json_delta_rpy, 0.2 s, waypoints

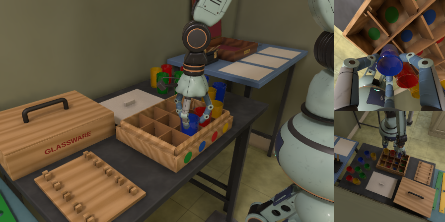R 331 127 100, -1 0 -100, 10 -100 0, 51, tips 0 -33 146, 29 17 146, -29 17 146. Base. Camera 91 768 482, 40 -79 -46, -89 -46 3

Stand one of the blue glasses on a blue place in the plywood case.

{"arm": {"position": {"x": 0.0, "y": 0.4, "z": -4.2}, "rotation": {"roll": -0.3, "pitch": -0.3, "yaw": 0.0}, "grip": 0.27, "thumb": {"thumb_x": 0.0, "thumb_y": -0.7, "thumb_z": 0.0}, "index": {"index_x": 0.9, "index_y": 0.5, "index_z": 0.4}, "middle": {"middle_x": -0.6, "middle_y": 0.4, "middle_z": 0.0}}, "base": {"forward": 0.2, "left": 0.2, "turn_left": 0.0}}
